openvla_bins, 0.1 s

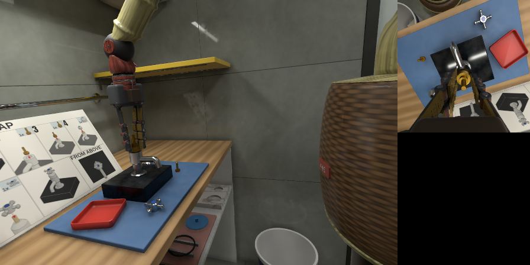R -201 34 634, 8 97 22, -60 22 -77, 28. Base. Camera 1131, -9 -97 -21

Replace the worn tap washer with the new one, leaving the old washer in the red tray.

128 128 128 128 128 128 77 128 128 128
